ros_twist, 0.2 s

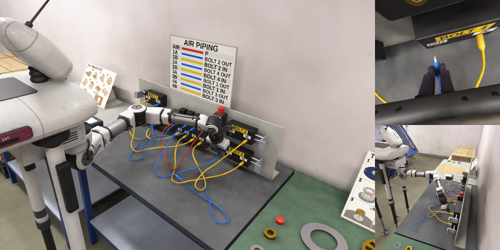R 864 -245 946, 42 0 -91, -1 -100 0, 11. Base. Camera -150 -853 1705, 69 57 -46, 65 -76 4

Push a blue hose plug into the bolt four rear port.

twist: {linear: {x: 0.016, y: 0.002, z: -0.061}, angular: {x: 0.00, y: 0.01, z: 0.03}}
gripper: {position: 0.000}
cmd_vel: {linear: {x: 0.000, y: 0.000}, angular: {z: 0.00}}
